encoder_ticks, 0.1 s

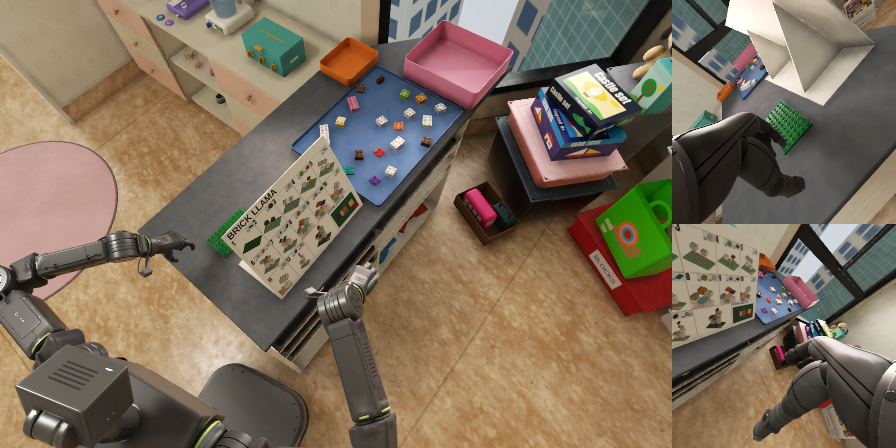R joints 143 61 -124 110 -89 69 -134, 513 -279 256, 0 0 -100, 100 0 0, 81, tips 13 -10 103, 18 89 104, 3 90 105, -11 90 102, -24 88 86. L joints 114 84 -115 132 74 -55 30, 430 266 92, 0 0 -100, -92 40 0, 29, tips 13 -11 105, 13 -68 105, 5 -37 63, -8 -34 56, -18 -33 50. Torso joints 586. Base. Camera 265 -403 1157, 38 24 -89, 44 -90 -6
3671,2747,642,3296,1031,2833,523,81,13,-10,103,18,89,104,3,90,105,-11,90,102,-24,88,86,3346,3003,744,3554,2889,1426,2392,29,13,-11,105,13,-68,105,5,-37,63,-8,-34,56,-18,-33,50,586,0,0,2048

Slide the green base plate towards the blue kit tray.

3671,2747,642,3297,1031,2834,523,81,13,-10,103,18,89,104,3,90,105,-11,90,102,-24,88,86,3346,3003,744,3555,2889,1426,2392,29,13,-10,105,13,-68,105,5,-37,63,-8,-34,56,-18,-33,50,586,5,47,1974
